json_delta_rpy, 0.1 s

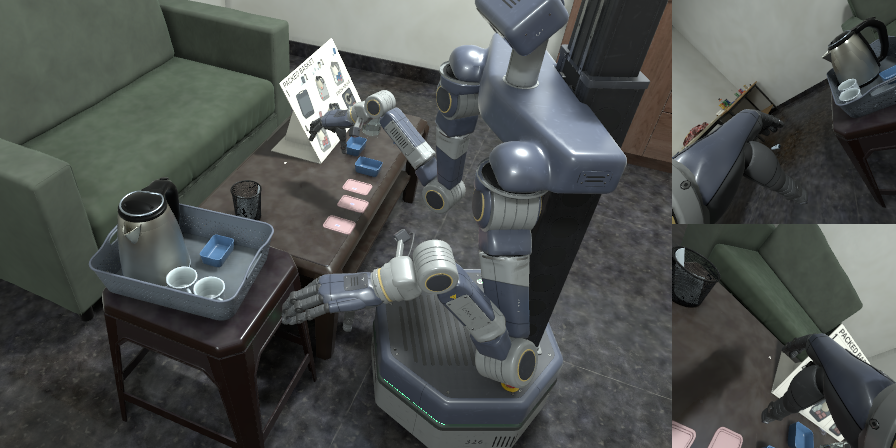R 394 -462 562, 14 -24 -96, 90 -37 23, 93, tips 15 -7 125, 24 101 125, 6 100 125, -10 40 66, -21 39 60. L 420 349 700, 40 0 -91, -91 0 -40, 96, tips 15 12 123, 21 -106 124, 4 -106 125, -13 -107 122, -28 -104 102. Base. Camera 425 1017 1477, -3 -77 -64, -100 2 3

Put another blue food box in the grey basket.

{"right": {"position": {"x": -20.9, "y": -7.1, "z": -6.6}, "rotation": {"roll": -1.2, "pitch": 2.5, "yaw": -0.2}}}
